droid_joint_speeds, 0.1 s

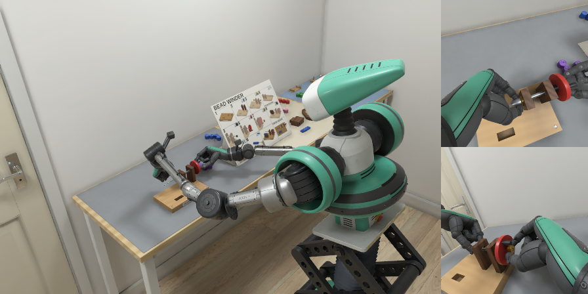R joints 55 13 -54 73 52 -11 46, 657 128 878, 17 89 -43, 93 0 36, 5, tips 16 33 124, 15 63 126, 7 43 72, -9 40 65, -21 39 59. L joints 69 32 -30 59 66 -84 21, 657 248 878, -30 -50 -81, -94 0 34, 3, tips 15 -34 124, 16 -58 126, 7 -45 63, -10 -43 55, -22 -42 51. Torso joints 194. Base. Camera -470 1009 1773, 65 -58 -50, -69 -72 -6

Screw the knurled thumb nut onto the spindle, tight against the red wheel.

[-0.11, -0.02, 0.23, 0.12, 0.03, -0.31, 0.01, 1.00, 0.003, -0.026, 0.006, -0.001, 0.011, 0.010, 0.000, -0.010, -0.006, 0.000, 0.000, 0.000, 0.000, 0.000, 0.000, -0.01, 0.01, 0.00, 0.03, 0.00, 0.00, 0.01, 1.00, 0.000, 0.000, 0.000, 0.000, 0.000, 0.000, 0.000, 0.000, 0.000, 0.000, 0.000, 0.000, 0.000, 0.000, 0.000, 0.000, 0.000, 0.000, 0.00]
